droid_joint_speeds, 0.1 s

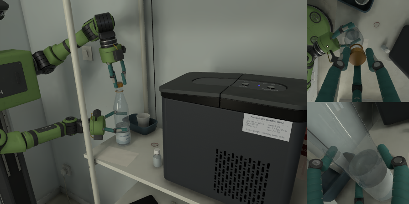R joints 51 -3 -87 78 -38 -41 -88, 543 246 86, 77 64 -6, 64 -77 -1, 81. L joints 125 33 -113 78 110 -95 -9, 542 227 278, 8 12 -99, 73 67 14, 33. Torso joints 784. Camera 1162 -434 530, -53 77 -35, 83 56 -4

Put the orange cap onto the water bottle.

[0.00, 0.00, 0.00, -0.01, 0.00, 0.01, 0.00, 0.25, -0.03, 0.01, -0.01, 0.02, -0.02, 0.04, 0.01, 0.72, 0.000]
